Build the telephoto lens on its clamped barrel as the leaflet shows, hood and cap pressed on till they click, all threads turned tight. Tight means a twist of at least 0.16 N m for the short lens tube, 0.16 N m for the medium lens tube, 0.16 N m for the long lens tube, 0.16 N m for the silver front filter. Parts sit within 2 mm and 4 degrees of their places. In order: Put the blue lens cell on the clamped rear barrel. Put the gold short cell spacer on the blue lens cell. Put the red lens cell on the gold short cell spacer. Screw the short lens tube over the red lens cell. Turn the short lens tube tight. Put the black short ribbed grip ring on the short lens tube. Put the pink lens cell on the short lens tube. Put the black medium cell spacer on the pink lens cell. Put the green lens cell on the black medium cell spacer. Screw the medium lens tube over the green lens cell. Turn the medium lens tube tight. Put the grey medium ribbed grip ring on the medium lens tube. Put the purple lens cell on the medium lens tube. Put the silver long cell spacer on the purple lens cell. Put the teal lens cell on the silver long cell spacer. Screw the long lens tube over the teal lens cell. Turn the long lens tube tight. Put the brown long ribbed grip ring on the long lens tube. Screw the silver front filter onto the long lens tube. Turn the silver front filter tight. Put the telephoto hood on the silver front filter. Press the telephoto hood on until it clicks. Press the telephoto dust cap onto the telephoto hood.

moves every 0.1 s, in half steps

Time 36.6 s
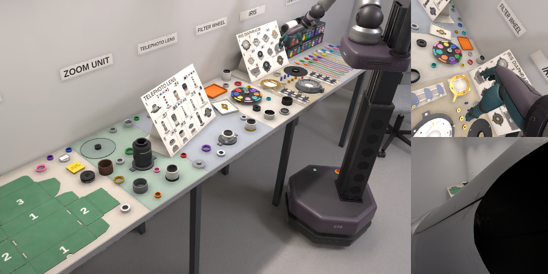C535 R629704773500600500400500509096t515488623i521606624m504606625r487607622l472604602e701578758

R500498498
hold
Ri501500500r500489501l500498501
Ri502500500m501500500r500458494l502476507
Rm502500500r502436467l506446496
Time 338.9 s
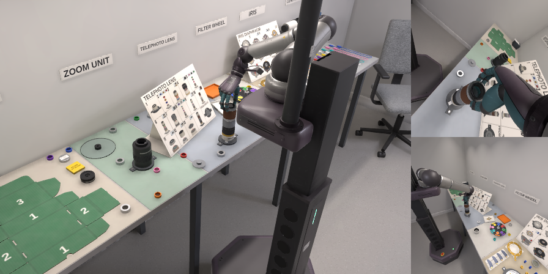C535 R534718627501600500430501429050t515514624i524579626m506579625r490540559l479541553e620624619

R500498498500588502500
R500498498502574502500e532462468
R500498498502554502500t503530493r500501499l500501499
R500498498500540502500
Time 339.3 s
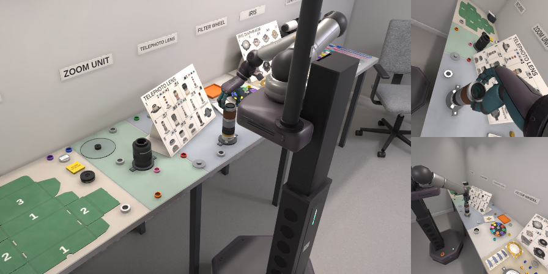C535 R534719626500600500406500465050t513514624i524579625m506579625r490541557l478541552e626618613

R500498498500530500500
R500498500500524500500t507530493r499501499
R500498500502520500500
R500498500502514500500
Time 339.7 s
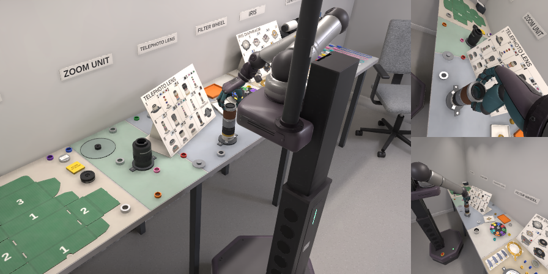C535 R534719626500600500402500479050t512514624i524578625m506579625r490542556l478542551e627614613

R500498500500512500500
R500498500500510500500
R500498500500510500500t508530493r500501500
R500498498500510500500
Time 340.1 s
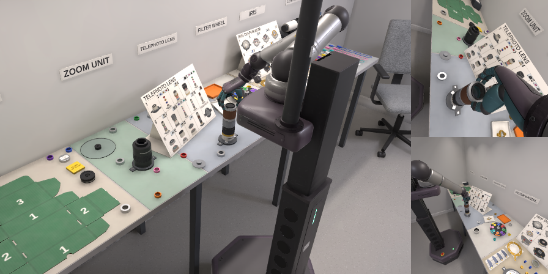C535 R534719626500600500401500485050t512514624i524578625m506579625r490542556l478542551e626612612

R500498498500510500500
R500498498500510500500
R500498498502510500500
R500498498502510500500t509530493
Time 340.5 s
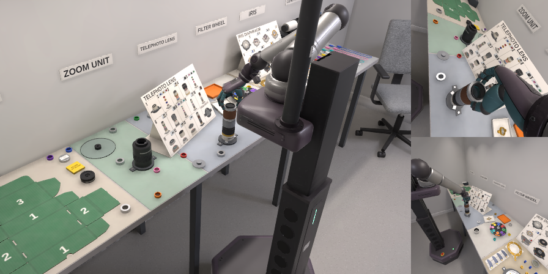C535 R534719626500600500401500489050t513514624i524578625m506579625r490543556l478542551e625611612

R500498498500510500500
R500498498500512500500
R500500498500500500500
hold
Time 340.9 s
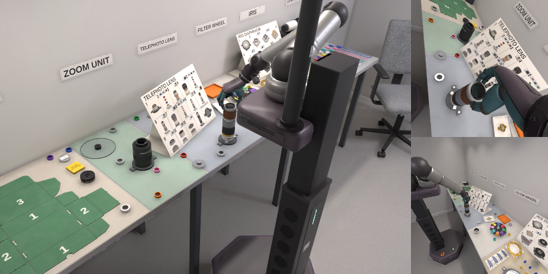C535 R534719627500600500400500493050t514514624i524579625m506579625r490543556l478542551e624609612

hold
hold
hold
R500498496500508500500
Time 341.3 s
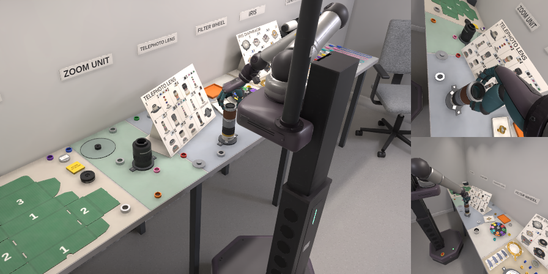C535 R534719627500600500400500491050t515513624i524579625m506578625r490543556l478542551e625610612

R500498496500516500500
R500498496500522500500
R500498498500524500500
R500498498500498500500
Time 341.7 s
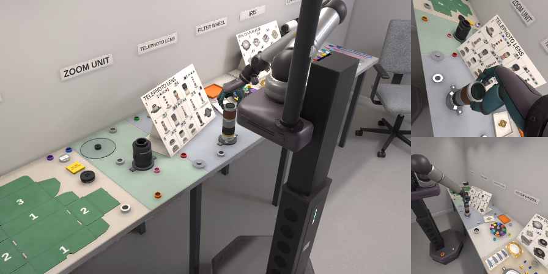C535 R534719626500600500400500501050t514513624i524578625m506579625r490543556l478542551e623606613

hold
hold
hold
hold
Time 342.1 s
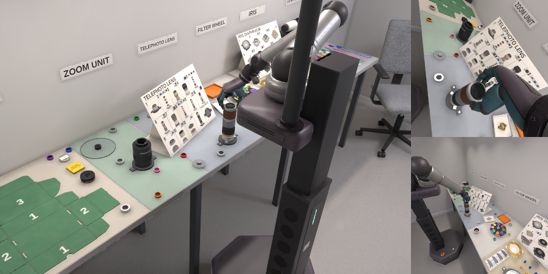C535 R534719627500600500400500495050t516513624i524579625m506578625r490543556l478542551e624608613

R500500496500508500500
R500500496500516500500
R500500496500524500500
R500498498500526500500
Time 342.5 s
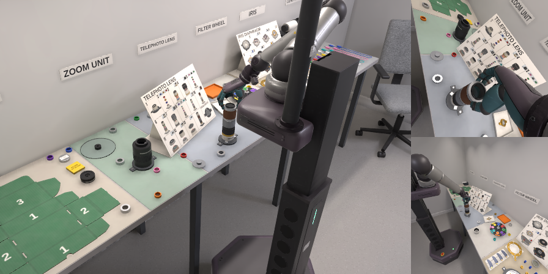C535 R534719626500600499400500503050t513513624i524578625m506579625r490543556l478542551e622606613

R500498498500526500500
R500500498500494500500
Rt512531493m499485496
hold
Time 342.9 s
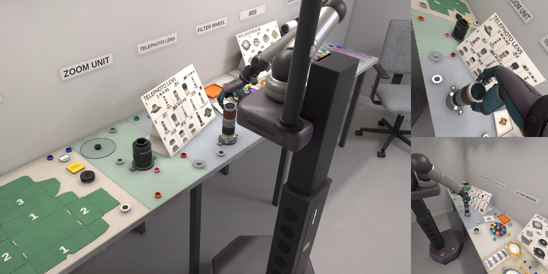C535 R534719626500600499400500502050t513513624i524578625m506578625r490543556l478542551e622605613

hold
hold
R500498496500504500500t506519498i498491499m500491499
R500498498500506500500t501503500i500498500m500498500
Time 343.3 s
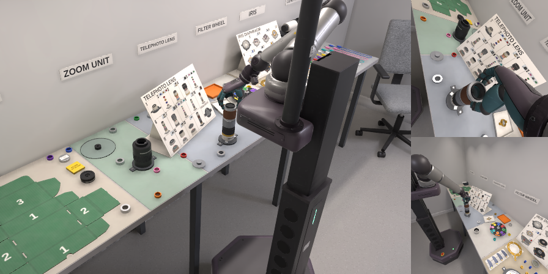C535 R533719626500600499400500502051t514513624i524578625m506579625r490543556l478542551e623606613

R500496498t500498500i500502500m500502500
R500490498t501497500i500504500m500504500
R502476498502500500500t501493500i500508500m500508500r500499501l500499501
R504462500502490500500t502489500i500512500m500512500r500500503l500500503
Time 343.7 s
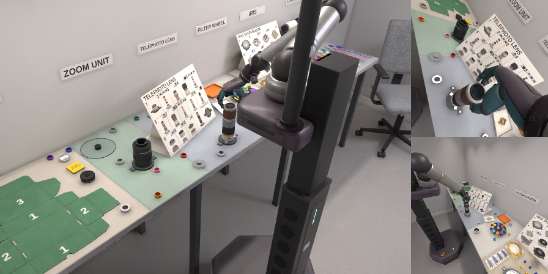C535 R534717626500600499400500503062t514507624i524584626m506585626r490542557l478542552e622604612

R515454511500462500500t501493500i500508500m500508500r500499504l500499504e550532473
R531452526500432500500t501497500m500503500r500497504l501498506e561572475
R544462538500406500500t500501500i499500500r500498506e548596493
R552474545500390500500l500499502
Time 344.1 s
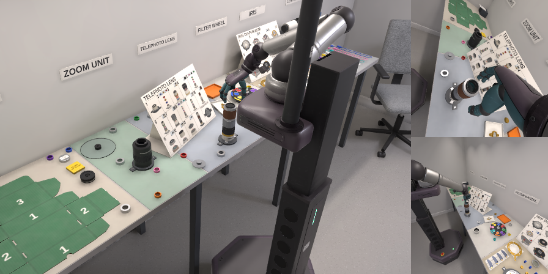C535 R538710631501600500406501466073t515503624i524590626m506590626r490540563l478540558e630612609

R556488547498382500500t500501500r500500504l500500502
R555496549498380500500
R553508549498378500500
R553518549498378500500r500500501
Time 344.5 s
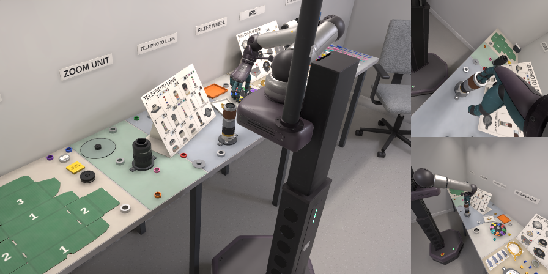C535 R548710639500600501448501415072t515503624i523590626m506590626r490540566l478540559e625623615

R554530547498378498500l501499501
R556540547500378498500
R556546547500378498500
R556548547500378498500e432520536
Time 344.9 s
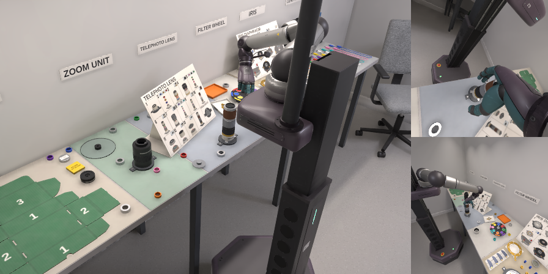C535 R556716647499600500513500401072t515503624i523590626m506590626r490540566l479539560e613627624

R556548547500378498500
R556550547500378498500
R555550549502378498500
R555548549502376496500
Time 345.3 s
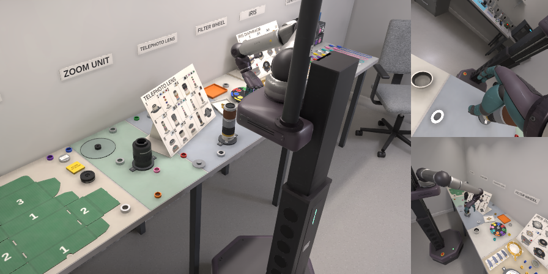C535 R565724655499600500573501431072t515503624i523590626m506590626r490540566l479539560e605628628

R555548549502376498500
R555548549502376498500e502486498
R555548549502376498500
R555548549502376498500
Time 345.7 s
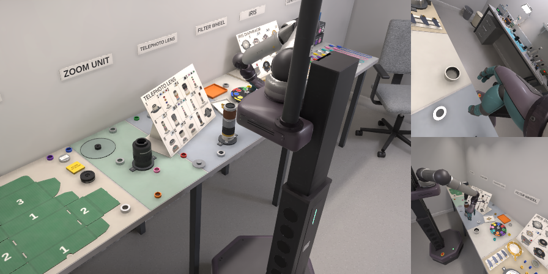C535 R575732663500600500600500493072t515503624i523590626m506590626r490540566l479539560e605626628

R559550551502378498500
R561556553500382498500e543488478
R569564560500408500500
R573570562500440500500
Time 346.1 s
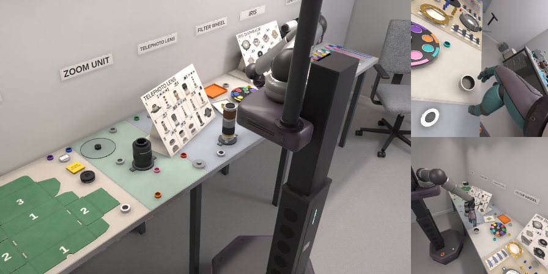C535 R585742673500600500586500551072t515503624i523590626m506590626r490540566l479539560e611624625

R561564551502468500500
R542554536
R521536519
R510522509
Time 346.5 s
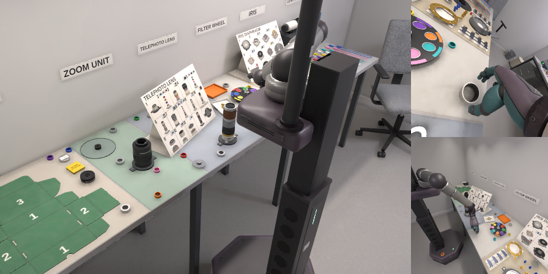C535 R592750679500600500581500558072t515503624i523590626m506590626r490540566l479539560e613630624

hold
R502504498
hold
hold
hold
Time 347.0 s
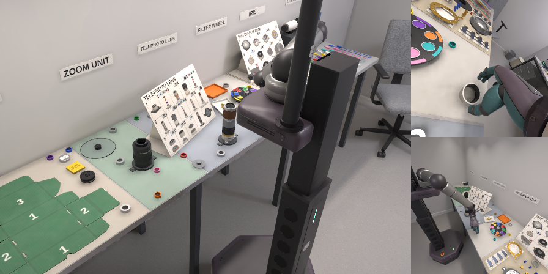C535 R592751680500600500581500559072t515503624i523590626m506590626r490540566l479539560e613631624

R500522498
R500544498
R498548498e496546502
R498536498e496538502
